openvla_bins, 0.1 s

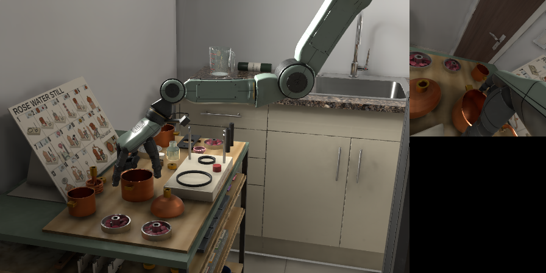R -193 114 1412, -2 95 32, -87 14 -47, 74, tips 20 -7 148, 20 119 150, 8 53 90, -14 48 79. Base. Camera 1504, 1 -94 -33

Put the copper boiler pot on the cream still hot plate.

128 128 128 128 128 128 137 128 132 128 128 124 128 128 128 128 128 128 128 128 128 128
